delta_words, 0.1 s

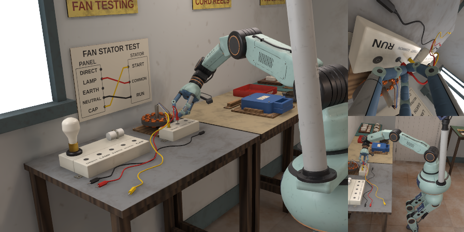R -3 432 1505, -50 67 -54, -43 -74 -52, 1, tips 0 -6 141, 10 2 143, -10 2 143. Base. Camera 517, -1 28 96, 100 5 0

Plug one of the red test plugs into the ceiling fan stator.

R down 4 tipaway 0 open 1t500508495i480493486m521493486 B500500500
